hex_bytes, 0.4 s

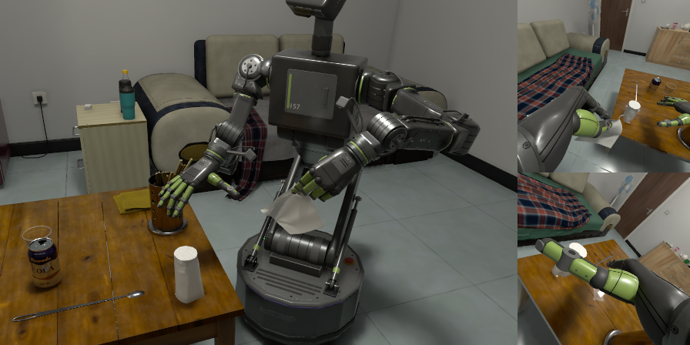R -139 592 1004, -12 99 -12, -67 -17 -72, 88, tips 123 19 42, 23 120 118, 4 123 122, -17 140 103, -38 123 85. L 109 440 848, -55 76 34, 54 1 84, 0, tips 15 -39 125, 18 -52 126, 6 -45 63, -10 -43 56, -22 -42 51. Camera 1323, 2 43 90, 100 -5 0

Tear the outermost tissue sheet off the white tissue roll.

800800800800800800149800800800800800800800800800800800800800800800800800800800800800FEE800800800800800800800800800800800800800800800
